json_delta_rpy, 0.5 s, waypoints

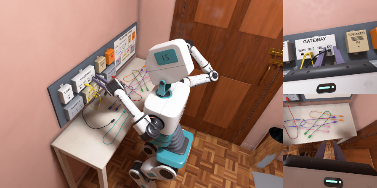R 201 -530 230, 48 -13 -87, -26 -97 0, 31. L 581 -16 268, 93 2 38, 2 -100 0, 31. Base. Camera -147 877 1117, 29 -70 -66, -90 -43 6

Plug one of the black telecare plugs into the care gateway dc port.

{"left": {"position": {"x": -15.6, "y": -2.1, "z": -6.8}, "rotation": {"roll": -0.3, "pitch": 4.4, "yaw": 0.0}}, "base": {"forward": 0.2, "left": 0.0, "turn_left": 0.0}}
